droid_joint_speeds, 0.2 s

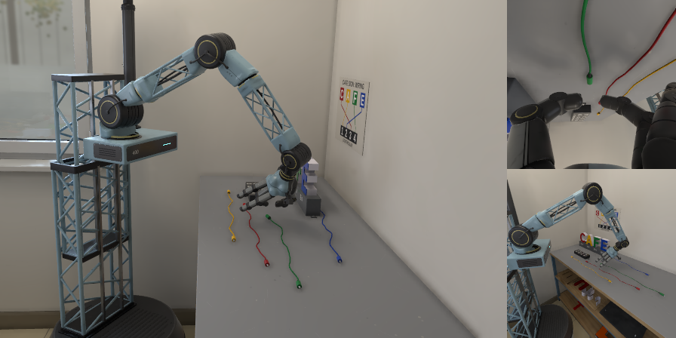R joints 3 56 8 89 18 64 129, 672 135 64, -45 36 -81, -72 -69 10, 28, tips 0 -27 157, 30 124 157, 0 24 160, -30 125 157. Torso joints 630. Base. Camera 1334 -1477 630, -41 88 -24, 90 43 4

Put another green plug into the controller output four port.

[-0.01, 0.10, -0.01, -0.07, -0.04, 0.04, -0.07, 0.83, 0.000, 0.000, 0.000, 0.000, 0.000, 0.000, 0.000, 0.000, 0.000, 0.000, 0.000, 0.000, 0.000, 0.000, 0.000, 0.00]
